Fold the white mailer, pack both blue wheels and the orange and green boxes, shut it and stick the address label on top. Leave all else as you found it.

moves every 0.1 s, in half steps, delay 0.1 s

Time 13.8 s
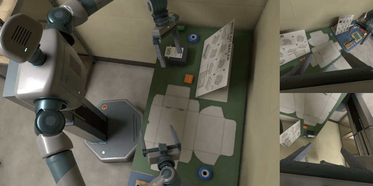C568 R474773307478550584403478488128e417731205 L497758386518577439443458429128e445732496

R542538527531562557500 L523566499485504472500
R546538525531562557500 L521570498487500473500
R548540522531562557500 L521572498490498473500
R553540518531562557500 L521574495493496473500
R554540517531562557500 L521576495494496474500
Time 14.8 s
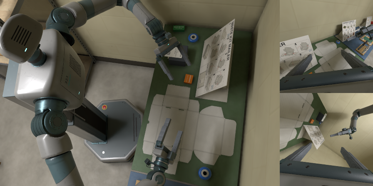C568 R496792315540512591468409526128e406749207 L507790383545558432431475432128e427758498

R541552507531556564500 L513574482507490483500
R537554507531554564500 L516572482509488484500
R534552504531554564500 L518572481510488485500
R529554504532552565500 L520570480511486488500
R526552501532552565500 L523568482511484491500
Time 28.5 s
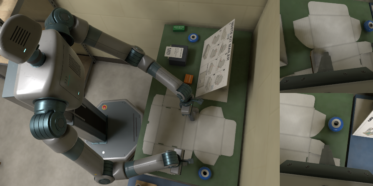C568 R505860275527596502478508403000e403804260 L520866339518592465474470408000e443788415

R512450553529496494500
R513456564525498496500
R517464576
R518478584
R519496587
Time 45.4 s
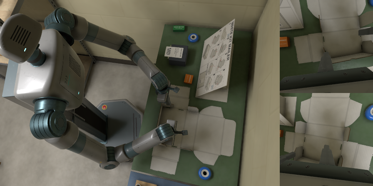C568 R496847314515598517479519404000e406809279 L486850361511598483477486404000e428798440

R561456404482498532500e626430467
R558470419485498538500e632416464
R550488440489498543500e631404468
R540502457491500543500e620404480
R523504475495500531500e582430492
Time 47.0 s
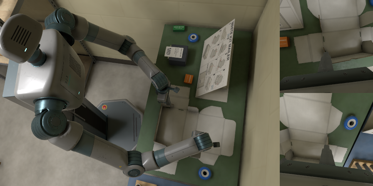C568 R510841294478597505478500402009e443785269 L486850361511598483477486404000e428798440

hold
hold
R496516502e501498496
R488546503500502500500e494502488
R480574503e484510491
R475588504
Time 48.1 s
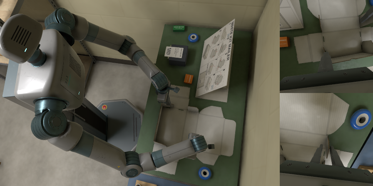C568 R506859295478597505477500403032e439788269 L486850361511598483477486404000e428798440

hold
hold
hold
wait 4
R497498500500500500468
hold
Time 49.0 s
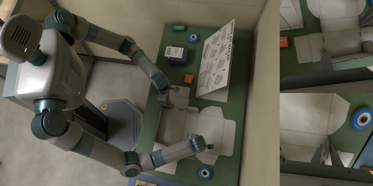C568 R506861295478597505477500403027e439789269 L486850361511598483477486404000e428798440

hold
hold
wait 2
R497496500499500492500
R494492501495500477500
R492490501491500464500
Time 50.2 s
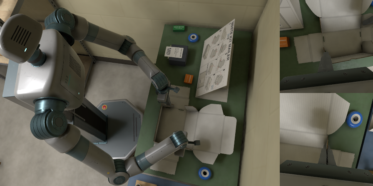C568 R503858295513599496476499403002e418797259 L486850361511598483477486404000e428798440

R487492505491498454500
R485492504491498454500
R485494504491500454500
R485494504491500454500
R485496504491500454500
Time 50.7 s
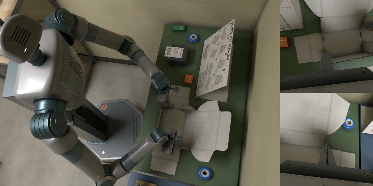C568 R500857296544589489476500403002e400802255 L486850361511598483477486404000e428798440

R484496506491498454500
R484498506491498454500e420514499
R485498507491498454500
R485498507491500454500
R484500506491498454500
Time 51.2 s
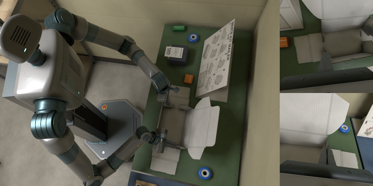C568 R497857297568571483476499403002e386805255 L486850361511598483477486404000e428798440

R484500506491498454500
R485502504491498454500
R487502505492498463500
hold
hold
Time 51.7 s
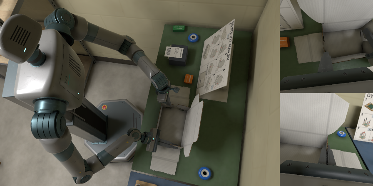C568 R494858297586546479476499403002e370809262 L486850361511598483477486404000e428798440

hold
hold
hold
R497498505499500494508 L502482504503500500500
R497500505 L510456503
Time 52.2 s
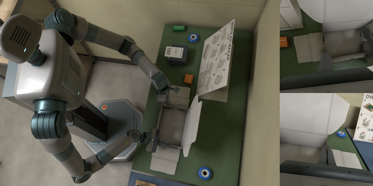C568 R494858297587545479476500403002e369809263 L486850361510598483477486404000e428798440

R495504504500500497500 L541450495507500497500
R494506501500500497508 L567466489510500497500
R494506501 L578500487511500498500
L567524489508500499500
L532540496
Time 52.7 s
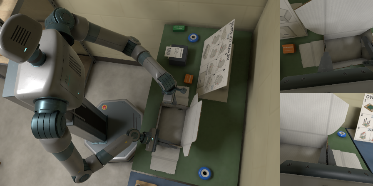C568 R494858298587545480477500403003e368809263 L498845359511599489477492403000e438792432

L499542502
L473544507
L463544510501500498500
L465544512
hold
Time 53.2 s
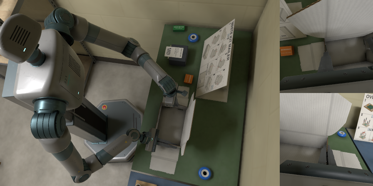C568 R493858298587545480477500403003e368809263 L496851359514598489476493403000e436794432

hold
hold
hold
R500504500500500497490
hold
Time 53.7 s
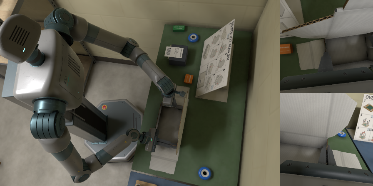C568 R493858298587545479477500403003e368809263 L494852360513599490476493403000e434795433

hold
L500510503
L506478502
L514446505
L518434533501500498500
L514446569502500497500e513478558
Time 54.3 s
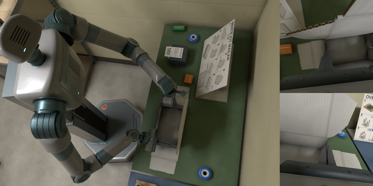C568 R493858298587545480477500403002e368809263 L496848360513599490477493403000e436793434

L513474605503500495500
L515492624505500493500
L514504628505500493500
L514510628505500493500
L515520624505498493500
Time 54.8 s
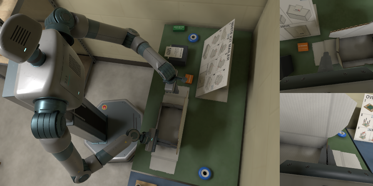C568 R493858298587545480477500403002e368809263 L500844380516598493476497403000e435791449

L513536615505498493500
L510568583
L505588548
L500574517
L499540504
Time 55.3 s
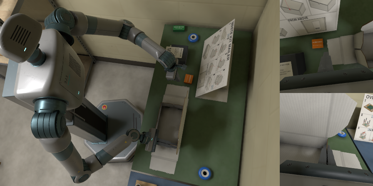C568 R493858298587545480477500403002e368809263 L503856401520598495477500403000e427791462

hold
L497502500
hold
hold
hold
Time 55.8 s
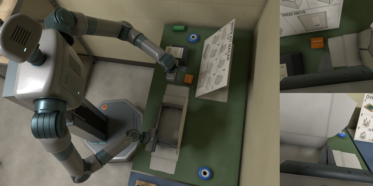C568 R493858298587545480477500403002e368809263 L503859401520598495477500403000e426792461

L497508500
L496520502
L493528503
L493530503
L495528504
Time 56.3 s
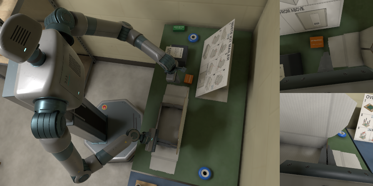C568 R493858298587545480477500403002e368809263 L502862402520598495477500403000e425793461

L496526502
R500504500
R500504503 L497508498
L497502488
L495500479
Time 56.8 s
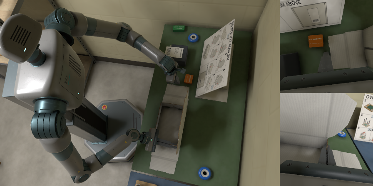C568 R494858298587545480478500403002e368809263 L502866402520598495477500403000e424794460

L497500480
L497496488
L497490493496502499500
L496480492492502501500
L497472490487502501500
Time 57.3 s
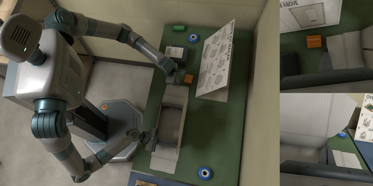C568 R494858298587545480477500403002e368809263 L501866400520598495477500403000e424794459

L497468488486502502500
L496466485483502503500
L496464482482502504500
L495466479482502504500e503490517
L494468474480502503500
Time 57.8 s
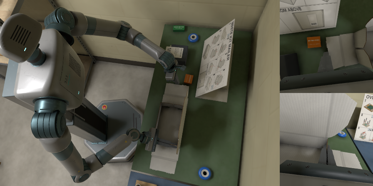C568 R494858298587545480477500403002e368809263 L501859399518597484476489404000e424792463

L493478468477502505500
L493488465471502506500
L492500463465504507500
L490510459463504508500
L488522455461504509500
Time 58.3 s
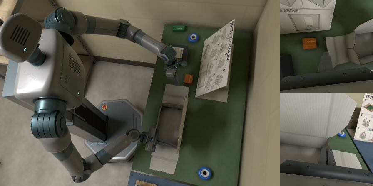C568 R494858298587545479477500403002e368809263 L500856395513594468475472407000e423792465

L487532449463504510500
L491536454464504509500
L491534461467504508500
L493526473477502505500
L494512484486500502500
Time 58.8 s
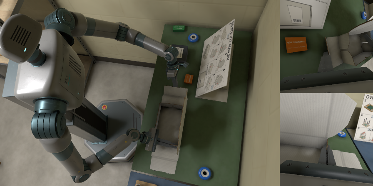C568 R494858298587545479477500403002e368809263 L498862386505583445476448418000e420795462

L493500483485502504500
L492490480478504507500
L493478475471506509500
L494470474467506508500
R498506506 L495474477474504506500
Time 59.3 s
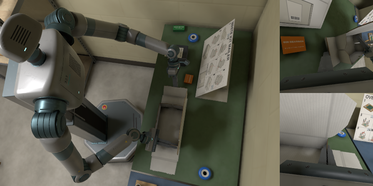C568 R494858298587545479476500403002e368809263 L498861384500575433477435427000e420796462

hold
hold
hold
hold
L498496496500500500540
L498494496500500500540
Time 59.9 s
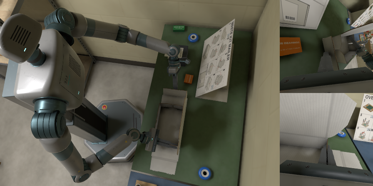C568 R494858298587545479476500403002e368809264 L497858383498568427478429434000e420796460

L498492496500500500540
L497490493500500500517
L496480475493502503500
L493470455488502503500
L490466439488502503500
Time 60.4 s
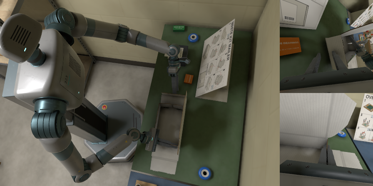C568 R494858298586546479476500403002e368809263 L497857382498568427478428434050e420796460

L489470433
L486480431
L484486430
L481494430
L478498435503498500500
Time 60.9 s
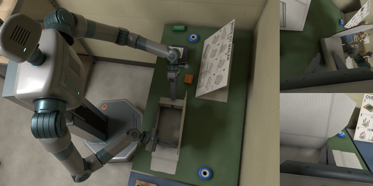C568 R494858298587545479476500403002e368809264 L494851367496563423479424439051e420798454

L480502446515496493500
L484502461528494485500
L490504476537492480500
L493504483539490476500
L494506488539490474500
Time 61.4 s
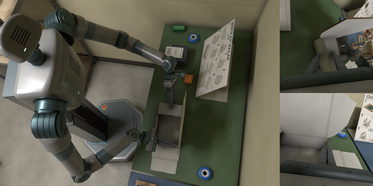C568 R494858298587545480477500403002e368809263 L491851358504573432476435428051e418800452

L497506490539490474500
L497508493539490474500
L499508494537488472500
L498508496537488472500
L498508499537488470500
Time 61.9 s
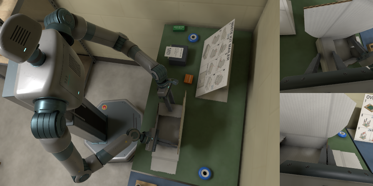C568 R494858298587545480477500403002e368809263 L490852356522585452472459413051e417802448

L502506501537488470497
L503508500535488468496
L502508501535488468500
L500508500530488468503
L502512501518490464500e465516480
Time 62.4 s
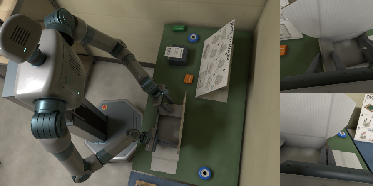C568 R494858298587545480477500403002e368809263 L491854355545587477474488404047e413806440

L500516503506494460500e453516503
L509516511500500466500
L519512518500506473500
L528508523502508477500
L531506525504508481500
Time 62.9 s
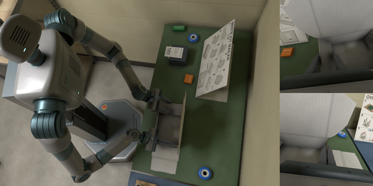C568 R494858298587545480477500403002e368809263 L492857356565574484476501403050e405809440

L522506521505506486500
hold
hold
hold
hold
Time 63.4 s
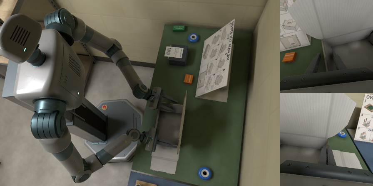C568 R494858298587545480477500403002e368809263 L496858359571568483472505404050e405808443

L500498503500498500460
L500498503500500500460
L500498503500500500461
hold
hold
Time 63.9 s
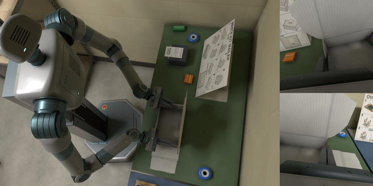C568 R494858299587545480477501403002e368809263 L497858359571568483473505404011e405808443

hold
L497502500
L496504499
L496506499
hold
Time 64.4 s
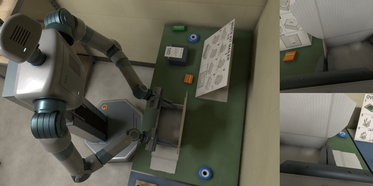C568 R494858299587545480477500403002e368809264 L497858359572568484475505403010e404809442

hold
L496502499
hold
hold
hold
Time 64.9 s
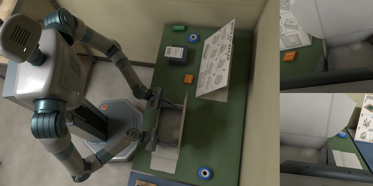C568 R494858299587545480477500403002e368809264 L497858359572568484475505403009e404809442

R498502496500502497524e502500497 L496502499502506501504
R494492498500502500500 L496504499
R477464501503502512500
R455430507506500526500
R436406513509500539500e514480453
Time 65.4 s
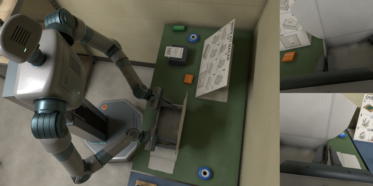C568 R491853299584550480476500403026e368808260 L497858359572568483473504404009e404809443

R431406517509498543500
R448432514507498532500
R471464509
R489490502500500507500
R497496500
